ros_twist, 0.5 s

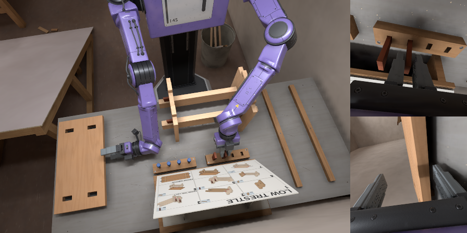R 531 -461 66, -4 -99 -12, 0 12 -99, 88. L 639 53 88, 37 -2 -93, 4 100 0, 20. Base. Camera 819 -171 1031, -39 4 -92, 20 98 -4

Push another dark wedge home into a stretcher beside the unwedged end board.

right_twist: {linear: {x: 0.000, y: 0.000, z: 0.000}, angular: {x: 0.00, y: 0.00, z: 0.00}}
right_gripper: {position: 0.088}
left_twist: {linear: {x: -0.006, y: 0.010, z: 0.058}, angular: {x: 0.01, y: 0.02, z: -0.06}}
left_gripper: {position: 0.000}
cmd_vel: {linear: {x: 0.000, y: 0.000}, angular: {z: 0.000}}
